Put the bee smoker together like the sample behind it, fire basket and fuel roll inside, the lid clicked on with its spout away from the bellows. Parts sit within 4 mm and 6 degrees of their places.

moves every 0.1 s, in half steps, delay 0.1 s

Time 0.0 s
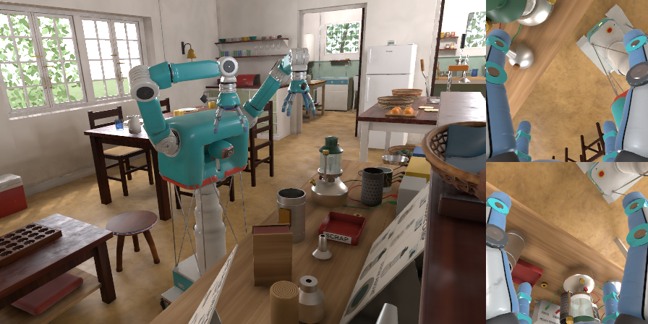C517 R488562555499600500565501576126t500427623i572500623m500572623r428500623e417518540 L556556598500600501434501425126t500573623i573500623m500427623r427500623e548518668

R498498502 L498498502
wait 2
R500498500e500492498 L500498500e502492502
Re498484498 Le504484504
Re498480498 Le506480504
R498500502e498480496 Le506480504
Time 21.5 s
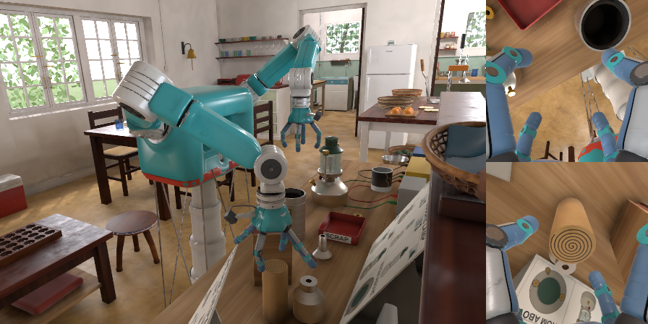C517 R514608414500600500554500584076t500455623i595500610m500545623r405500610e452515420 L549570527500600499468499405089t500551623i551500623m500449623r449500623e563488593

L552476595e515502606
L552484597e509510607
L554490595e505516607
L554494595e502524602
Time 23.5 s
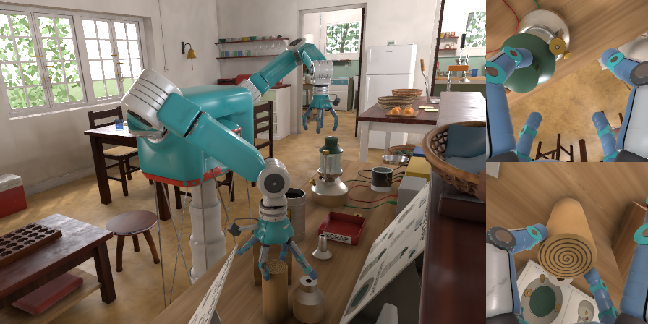C517 R515615415500600500554500584055t500466623i593500611m500534623r407500611e456519420 L573567567500600500468500405089t500551623i551500623m500449623r449500623e564496637

Rt500508498i494500504m500489497r506500504
Ri494500504m500489497r506500504
R500486500i494500504r506500504
R500472500i494500504r506500504
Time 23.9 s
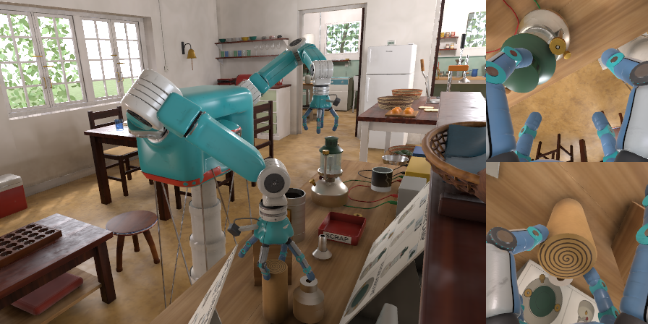C517 R515614415500600500554500584054t500467623i586500616m500534623r414500616e456519420 L573568567500600500468500405089t500551623i551500623m500449623r449500623e564496637

R498452502
R498432502i495500503r505500503
R498410502500496500500
R498396502502494500500
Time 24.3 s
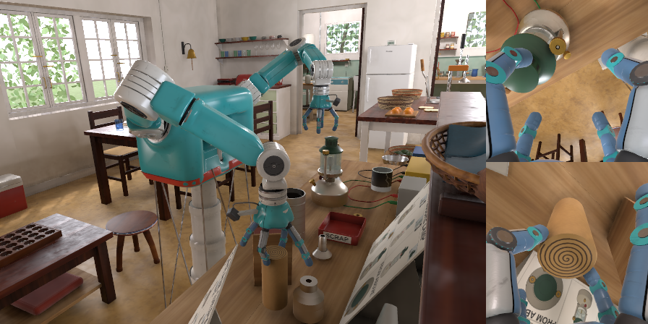C517 R515601415500600499553500585054t500467623i581500620m500534623r419500620e451512421 L573568567500600500468500405089t500551623i551500623m500449623r449500623e564496637

R500390504502494500500
R500390506500494500500
R503390516500492500500
R506394527500492500500e492456521
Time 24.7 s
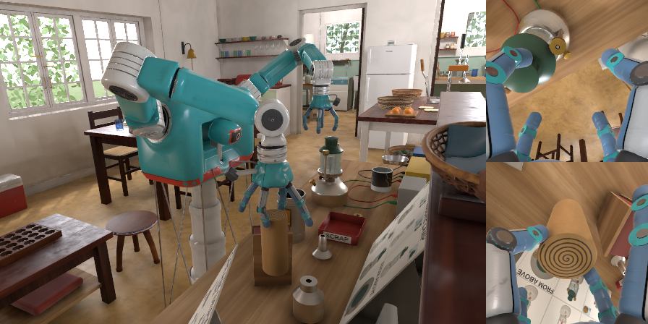C517 R516578416500600500549500587054t500467623i580500620m500534623r420500620e445504423 L573568567500600500468500405089t500551623i551500623m500449623r449500623e564496637

R514406547500492500500
R523424568500492500500
R529450585500490500500
R532474595500490500500
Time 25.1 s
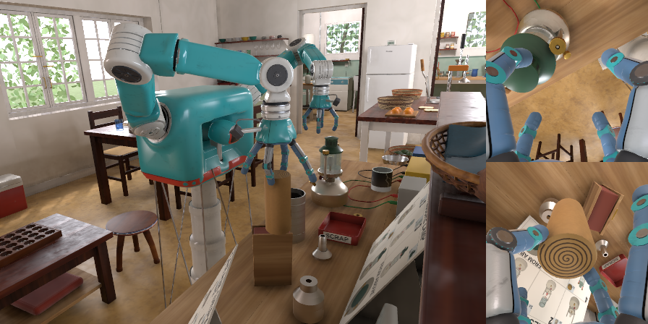C517 R520562429501600500543500590054t500467623i580500620m500534623r420500620e448495429 L573568567500600500468500405089t500551623i551500623m500449623r449500623e564496637

R534494601500492500500
R536508603500492500500
R536518601500492500500
R534520601502492500500e559490537
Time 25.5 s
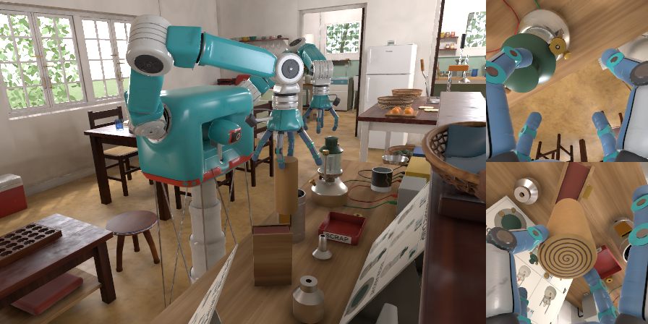C517 R527563449500600499538500592054t500467623i580500620m500534623r420500620e455493433 L573568567500600500468500405089t500551623i551500623m500449623r449500623e564496637

R534520599502492500500
R534518601500492500500
R534512599500494500500
R533504593500496500500
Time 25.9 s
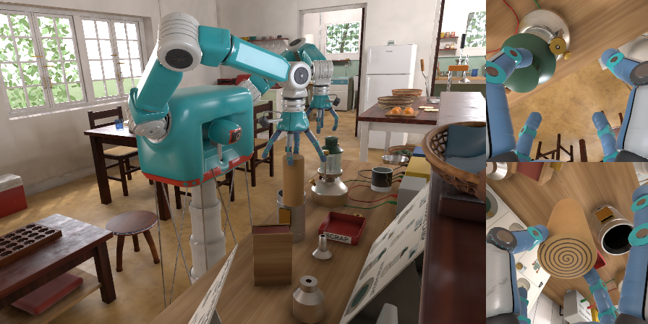C517 R534567470500600500533500594054t500467623i580500620m500534623r420500620e468491442 L573568567500600500468500405089t500551623i551500623m500449623r449500623e564496637

R522498570
R512492547500498498500
R506492523
hold
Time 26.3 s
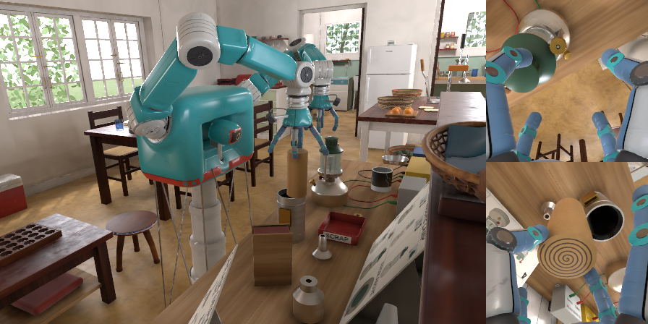C517 R539567484500600500531500595054t500467623i580500620m500534623r420500620e477491451 L573568567500600500468500405089t500551623i551500623m500449623r449500623e564496637

hold
hold
R496488522
R494480548
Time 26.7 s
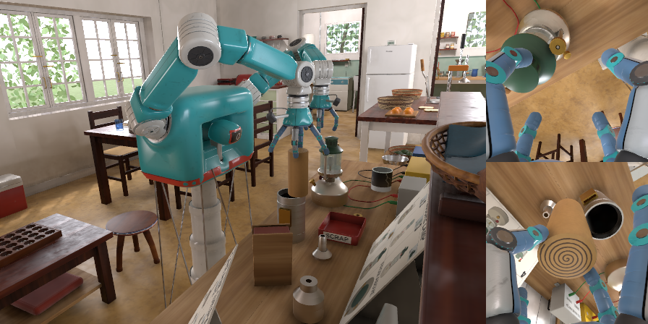C517 R539567485500600500531500595054t500467623i580500620m500534623r420500620e478490452 L573568567500600500468500405089t500551623i551500623m500449623r449500623e564496637

R492486578
R493500592
R494522578
R496540552502500500500
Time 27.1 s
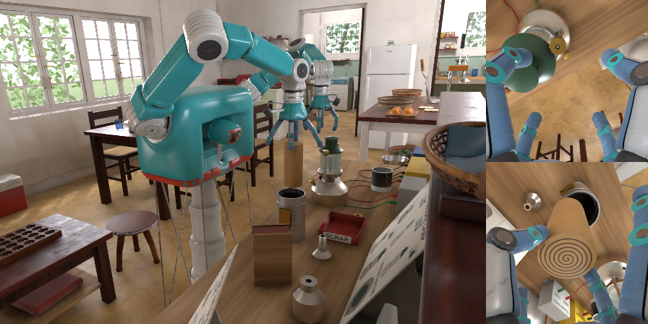C517 R537567502500600499531500595054t500467623i580500620m500534623r420500620e482488461 L573568567500600500468500405089t500551623i551500623m500449623r449500623e564496637

R496548524
R497550508
R500558502
R500572500
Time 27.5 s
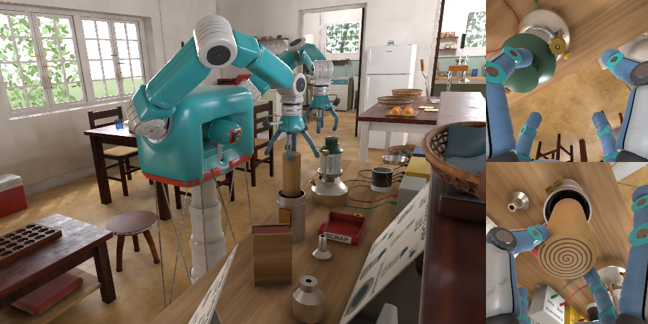C517 R537579505500600500531500595054t500467623i580500620m500534623r420500620e487492463 L573568567500600500468500405089t500551623i551500623m500449623r449500623e564496637

R500586498
R500594500
R500582502
R500562502
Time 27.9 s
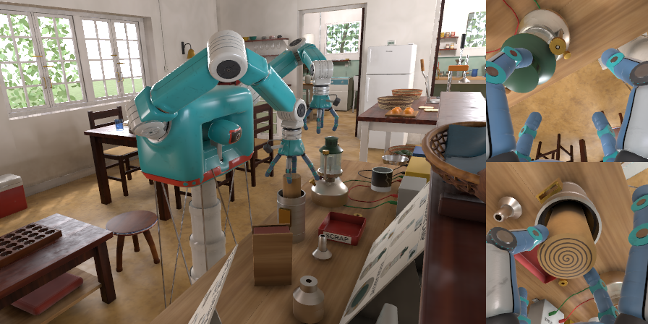C517 R537598505500600501531499595054t500467623i580500620m500534623r420500620e494501465 L573568567500600500468500405089t500551623i551500623m500449623r449500623e564496637

R498542500
R498528500
R498512500
hold
